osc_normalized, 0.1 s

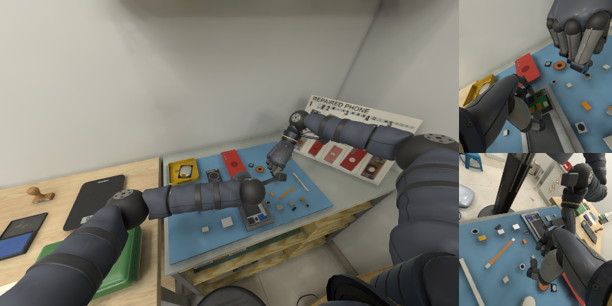R 475 -312 969, 0 0 -100, -56 83 0, 11, tips 18 28 107, 18 65 108, 6 43 74, -9 40 66, -21 39 60. L 463 -180 923, 9 -20 -98, -99 -8 -7, 24, tips 16 -20 107, 17 -73 108, 6 -44 66, -10 -41 59, -21 -40 53. Base. Camera 131 -21 1457, 71 -18 -68, -24 -97 0

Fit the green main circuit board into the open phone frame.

[0.000, 0.000, 0.000, 0.000, 0.000, 0.000, 0.77, 0.000, 0.000, 0.000, 0.000, 0.000, 0.000, 0.000, 0.000, 0.000, 0.000, 0.000, 0.000, 0.000, 0.000, 0.000, 0.000, 0.000, 0.000, 0.000, 0.000, 0.000, 0.81, 0.000, 0.000, 0.000, 0.000, 0.000, 0.000, 0.000, 0.000, 0.000, 0.000, 0.000, 0.000, 0.000, 0.000, 0.000, 0.000, 0.000, 0.000]
